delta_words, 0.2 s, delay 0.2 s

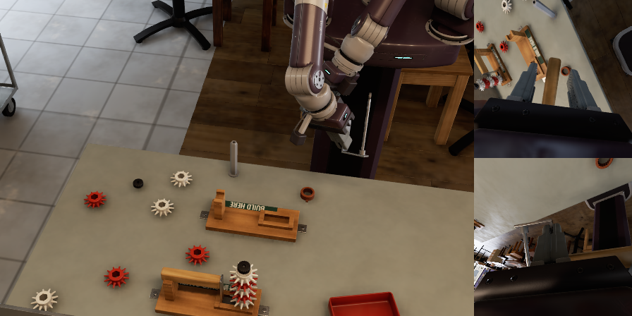R 247 920 975, 48 87 11, -73 33 59, 3. L 188 907 1074, -47 87 -15, 68 47 56, 50. Base. Camera 2001, 0 71 71, 100 -1 0

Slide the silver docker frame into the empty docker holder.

R right 0 tipaway 0 close 3 L left 1 down 2 near 1 tipaway 0
